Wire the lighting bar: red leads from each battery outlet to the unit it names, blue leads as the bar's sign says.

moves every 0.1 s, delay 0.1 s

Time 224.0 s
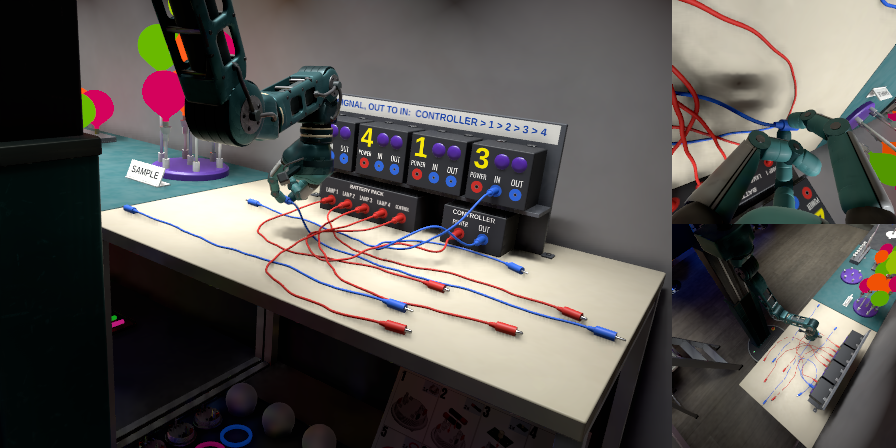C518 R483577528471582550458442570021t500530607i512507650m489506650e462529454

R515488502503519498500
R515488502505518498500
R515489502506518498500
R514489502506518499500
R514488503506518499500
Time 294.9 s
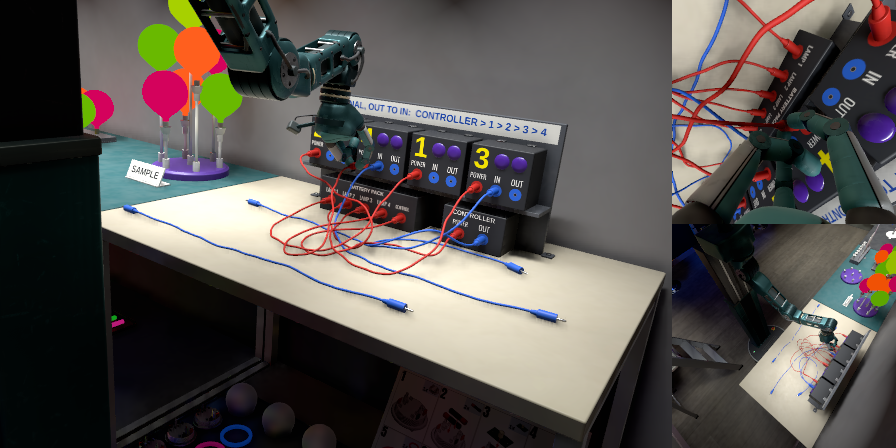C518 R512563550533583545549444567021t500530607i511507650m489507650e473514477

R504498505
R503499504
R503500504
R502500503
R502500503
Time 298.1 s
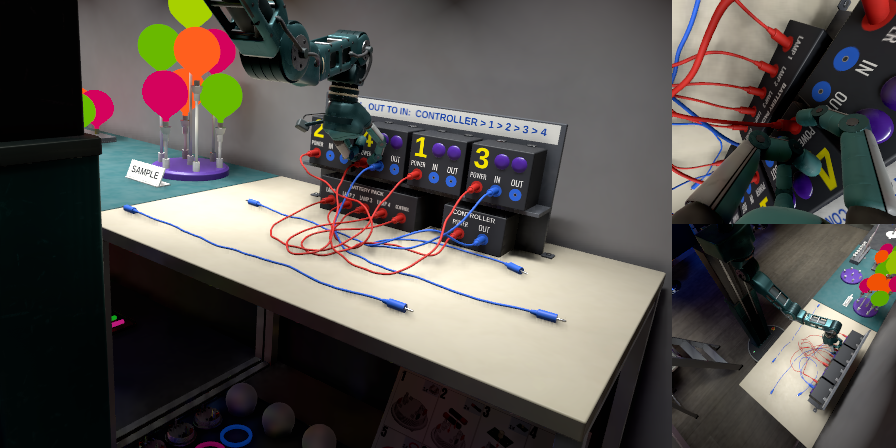C518 R516563554533583545549445567039t500530607i523513647m477513647e476508482

Ri488493503m504498505
Ri492495503m505497503
Ri498499502
hold
hold
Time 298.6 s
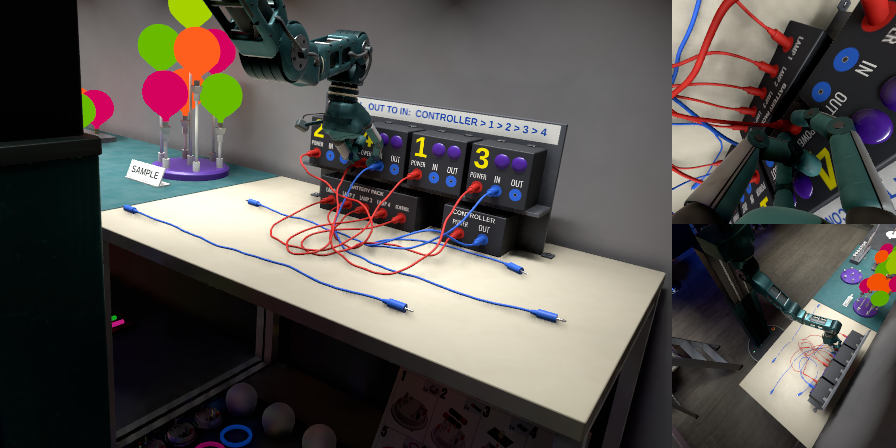C518 R516563554533583545549445567031t500530607i517510652m481511652e476508482

R496491494505500498500
R493482487510500495500
R497478477513499493500
R506477470514498492500
R522482465511496492500
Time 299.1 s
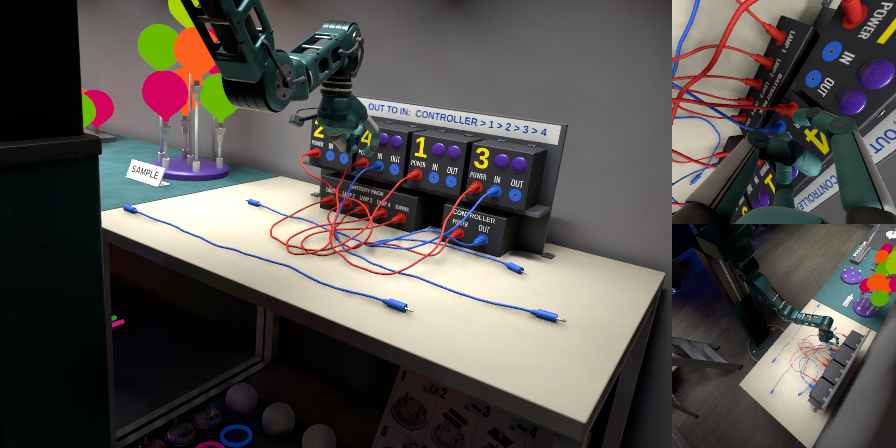C518 R515554546539571558543430557031t500530607i518511653m482511652e470522468

R535488464506494492500
R541492466502494492500
R542493467500494493500
R542493467499493494500
R541492466499493495500
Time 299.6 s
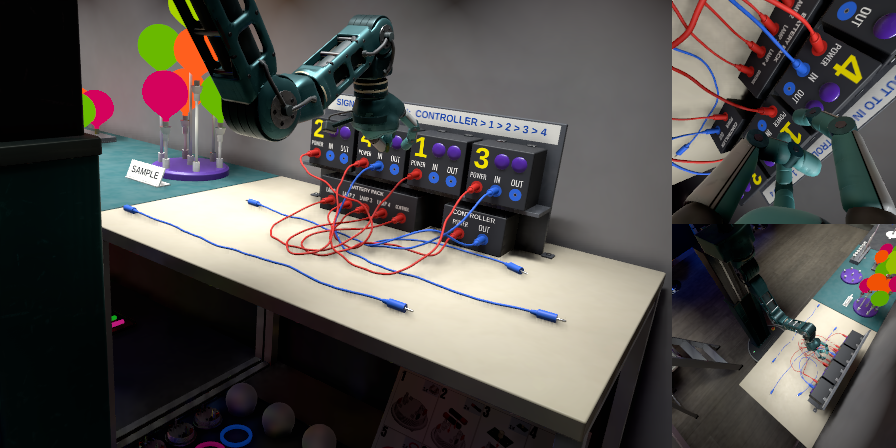C518 R535549528540563566526423558031t500530607i518511653m482511652e476526456

R542492466498494496500
R542492466497494497500
R542492467496494499500
R542492467495494501500
R542492467495493502500
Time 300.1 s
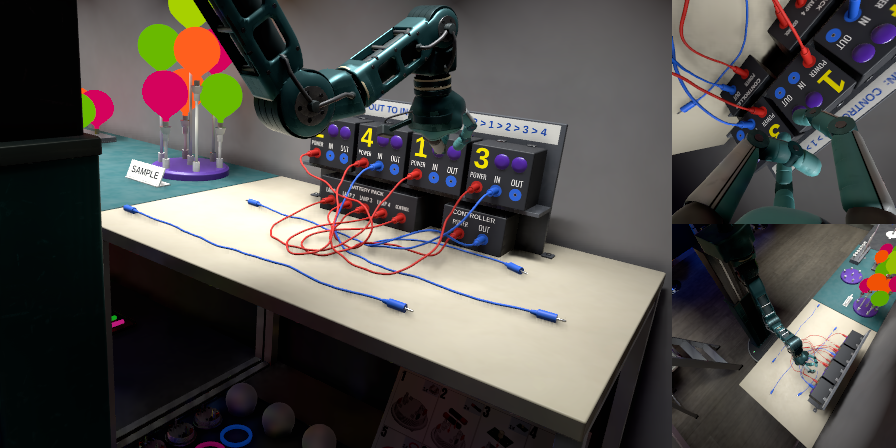C518 R557544509534566567516425565031t500530607i518511653m482511652e490521450

R542491467495493504500
R542491467495493506500
R542491468496494507500
R539493472497494507500
R534495478498495505500
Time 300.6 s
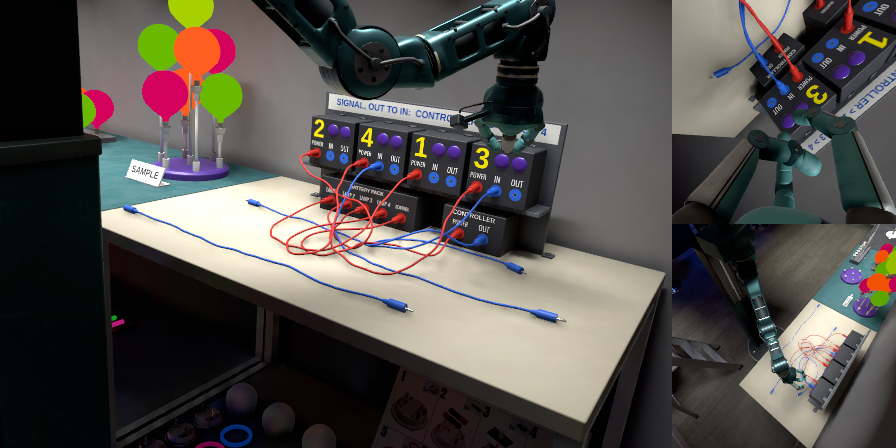C518 R578540492518573566515432571031t500530607i518511653m482511652e511504445

R525498490499496503500
R517501500500496501500
R509501504
hold
hold
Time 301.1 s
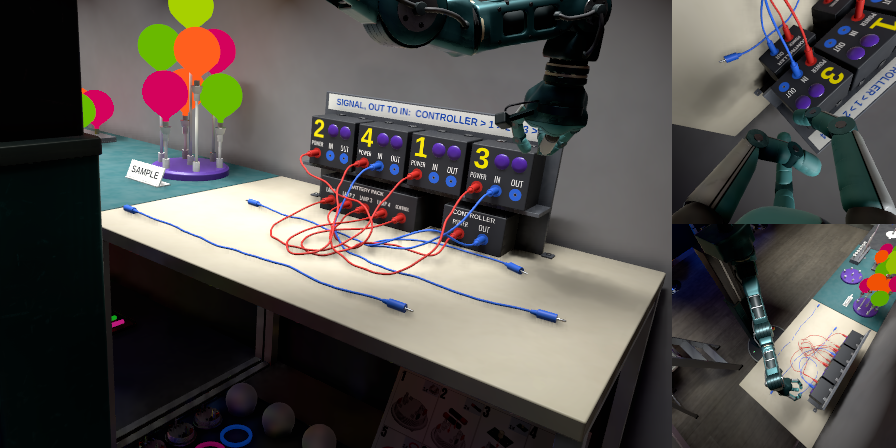C518 R586540490512573567513432572031t500530607i518511653m482511652e519491445

hold
R500501500
R500504500e500504499
R500508500e500509499
R500514500e500515499
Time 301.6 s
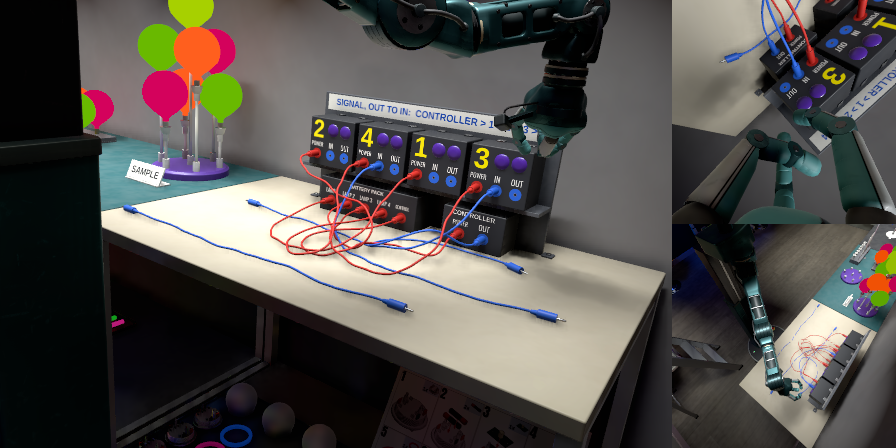C518 R586542490512574567513432572031t500530607i518511653m482511652e519493445

R500519500e500519499
R500524500e500522499
R500527500e500523499
R500525500e500523499
R500523500e500522500
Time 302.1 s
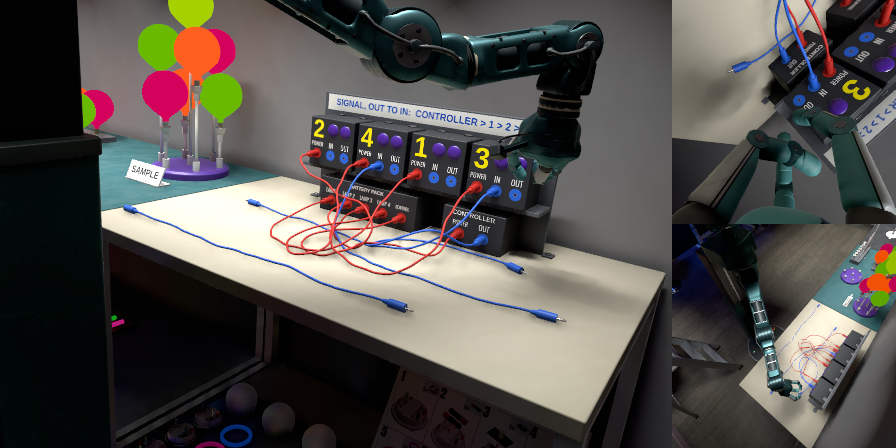C518 R586555490512574567513432572031t500530607i518511653m482511652e519505445

R500522500e500522500
R500522500e500522500
R500522500e500522500
R500521500e500522500
R499521500e500522500
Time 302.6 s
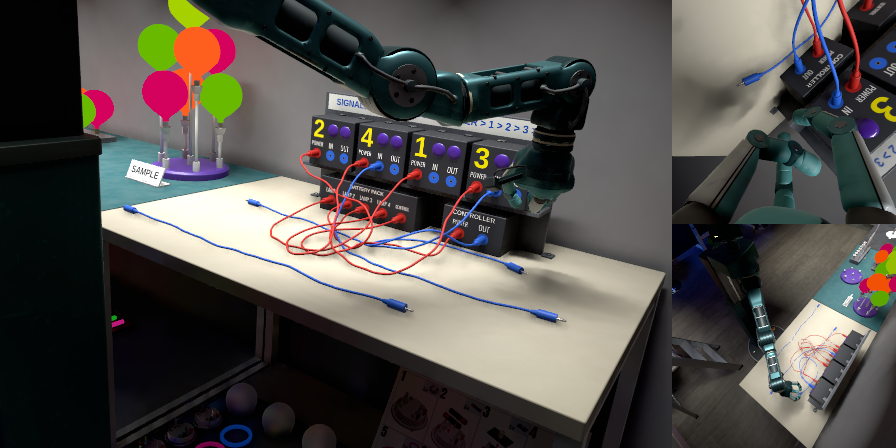C518 R586566490512574567513432572031t500530607i518511653m482511652e519516445

R499521500e500521500
R500519500e500520500
R500520500e500521500
R500520500e500521500
R500521500e500521500
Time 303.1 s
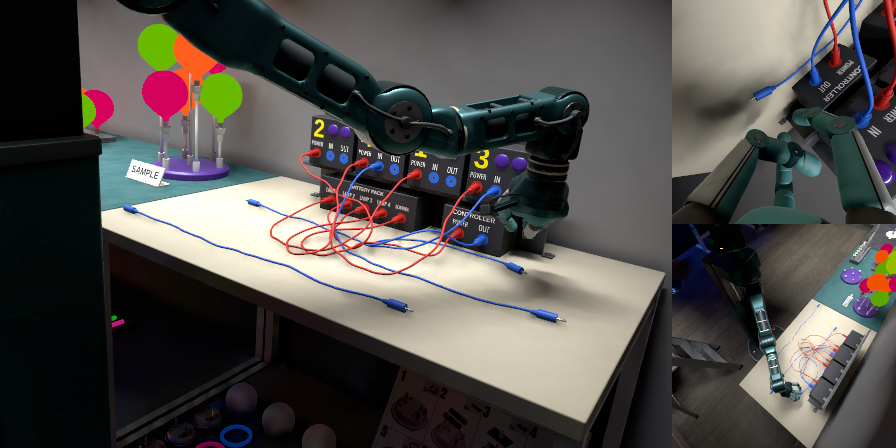C518 R586577489512574567513432572031t500530607i518511653m482511652e519528445

R500520500e500521500
R500519500e500520500
R500516500e500520500
R500510500e501516500
R500504500
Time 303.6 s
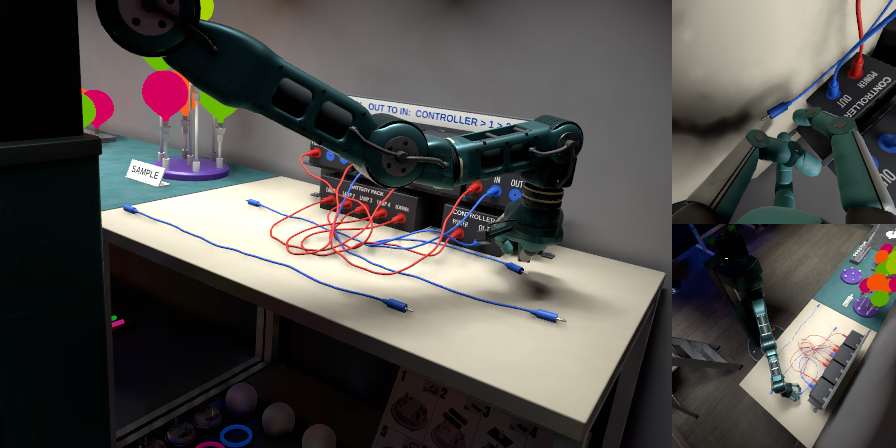C518 R586586490512574567513432572031t500530607i518511653m482511652e519538445

hold
hold
hold
hold
Ri505503500m495503501
hold
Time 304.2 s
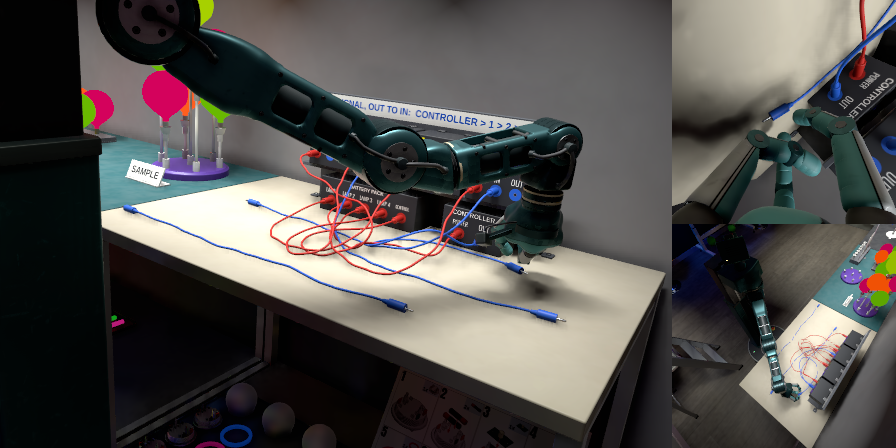C518 R586587490512574567513432572033t500530607i519511653m481511652e519538445

Rm495503500
hold
hold
hold
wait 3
R500508502
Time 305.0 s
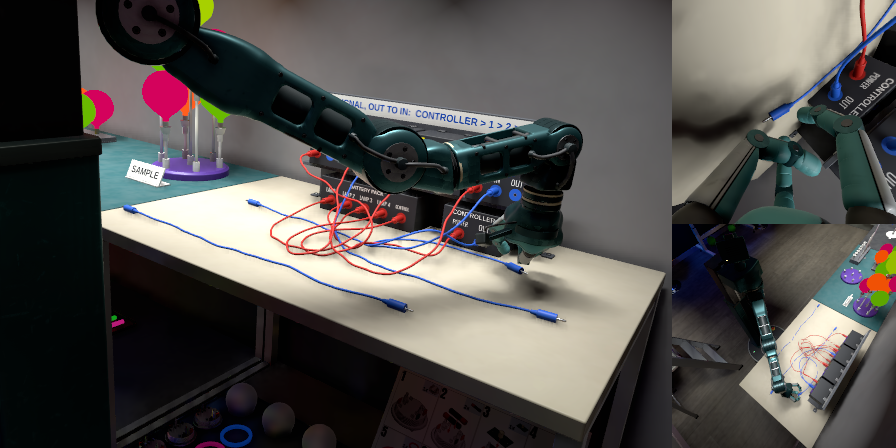C518 R586587489512574567513432572040t500530607i523513653m476514652e519538445

R500515504501500500500
R500517504
R501513502
R500507501
R500502500
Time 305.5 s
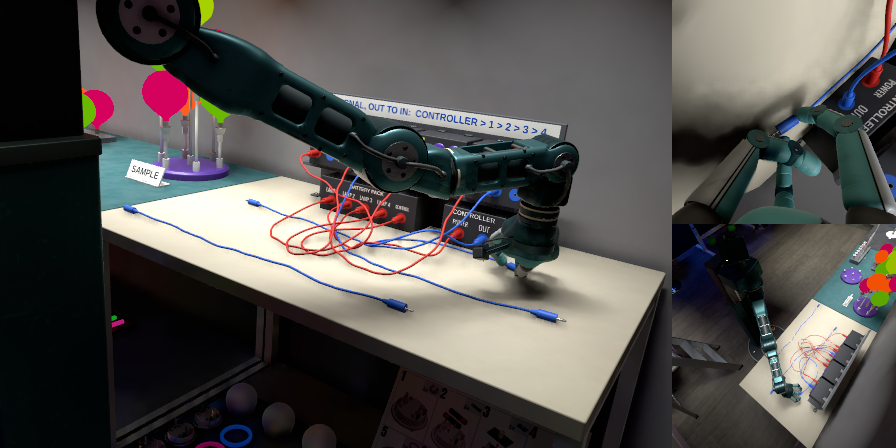C518 R586593491512573567513432572040t500530607i523513653m476514652e519538445

hold
hold
Ri491495500m508495500
Ri489494500m512493500
hold
hold
